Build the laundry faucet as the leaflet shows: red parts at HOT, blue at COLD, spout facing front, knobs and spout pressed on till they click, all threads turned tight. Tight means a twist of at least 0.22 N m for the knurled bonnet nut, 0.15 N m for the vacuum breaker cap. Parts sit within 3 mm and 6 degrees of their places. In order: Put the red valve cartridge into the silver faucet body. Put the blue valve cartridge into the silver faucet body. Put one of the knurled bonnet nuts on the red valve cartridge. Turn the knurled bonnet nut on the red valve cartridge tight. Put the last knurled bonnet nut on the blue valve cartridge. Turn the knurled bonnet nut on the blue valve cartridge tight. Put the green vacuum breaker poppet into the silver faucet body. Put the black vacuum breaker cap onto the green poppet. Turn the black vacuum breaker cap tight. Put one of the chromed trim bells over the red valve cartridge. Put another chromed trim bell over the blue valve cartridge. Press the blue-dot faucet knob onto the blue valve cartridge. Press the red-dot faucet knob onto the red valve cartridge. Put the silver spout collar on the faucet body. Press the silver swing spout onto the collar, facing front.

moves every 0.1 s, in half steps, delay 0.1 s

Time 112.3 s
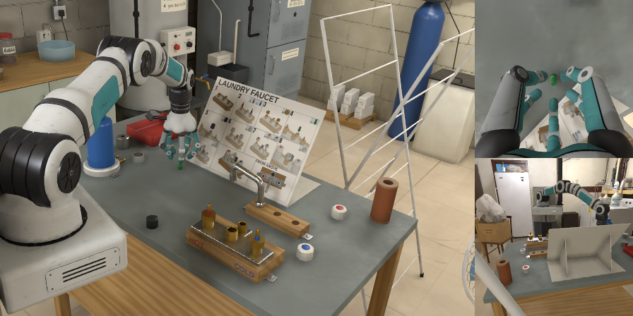C527 R464680594500600500587500549046t500470647i529491646m518525646r482525646l470491647e442578501

R500522498
R498512498
hold
hold
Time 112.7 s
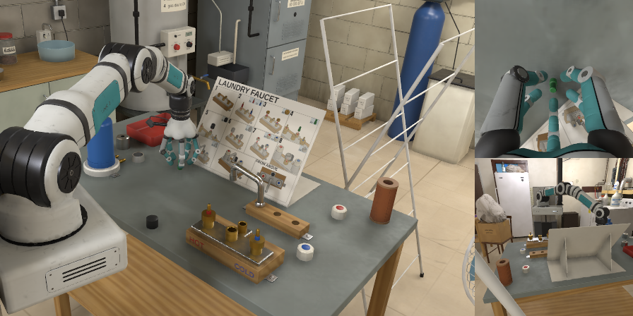C527 R464684594500600500587500549046t500470647i529491646m518525646r482525646l470491647e443582501

R501498496
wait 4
Rt500502500i499500501m500499501r501499501l503500500
Rt500505500i496501501m498497501r503497501l506501500
Rt500505500i495501500r503496500
